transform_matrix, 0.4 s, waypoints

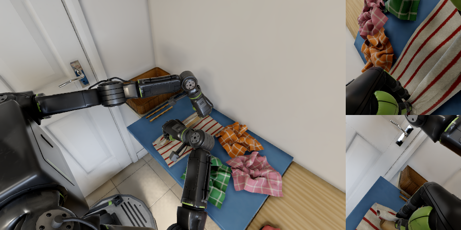R 454 -34 66, 0 42 -91, 0 91 42, 0, tips 13 37 126, 19 50 125, 5 51 126, -12 47 121, -28 49 110. L 667 -37 60, 39 34 -85, 1 93 38, 0, tips 15 -40 125, 22 -54 126, 3 -48 126, -12 -47 121, -28 -49 109. Base. Camera 192 -406 669, 44 54 -72, 74 -67 -4
right matrix: -1.000 -0.002 0.003 0.454 -0.001 0.907 0.421 -0.034 -0.004 0.421 -0.907 0.066; gripper: 0.000; thumb: 0.013 0.037 0.126; index: 0.019 0.050 0.125; middle: 0.005 0.051 0.126; ring: -0.012 0.047 0.121; little: -0.028 0.049 0.110
left matrix: -0.921 0.007 0.389 0.667 0.153 0.927 0.344 -0.037 -0.358 0.376 -0.854 0.060; gripper: 0.000; thumb: 0.015 -0.040 0.125; index: 0.022 -0.054 0.126; middle: 0.003 -0.048 0.126; ring: -0.012 -0.047 0.121; little: -0.028 -0.049 0.109
base: 0.000 0.000 0.000

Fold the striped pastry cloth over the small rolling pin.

right matrix: -1.000 -0.004 0.006 0.454 -0.001 0.905 0.426 -0.036 -0.007 0.426 -0.905 0.064; thumb: 0.018 0.064 0.115; index: 0.019 0.036 0.119; middle: 0.005 0.045 0.123
left matrix: -0.918 0.006 0.395 0.667 0.159 0.921 0.355 -0.038 -0.362 0.389 -0.847 0.059; thumb: 0.016 -0.054 0.120; index: 0.021 -0.045 0.123; middle: 0.004 -0.043 0.124
